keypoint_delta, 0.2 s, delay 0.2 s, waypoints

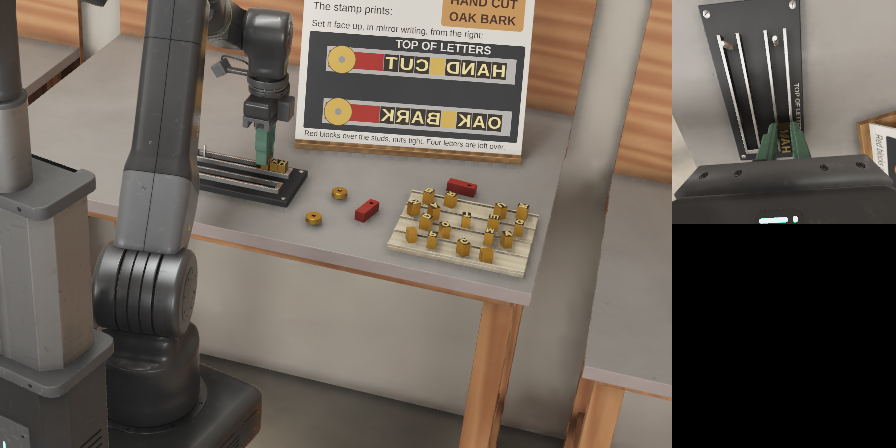R -58 906 1721, 0 100 0, 27 0 96, 17. Camera 1800, 4 52 86, 100 -7 0

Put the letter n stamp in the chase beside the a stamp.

R502508500502499506499500492
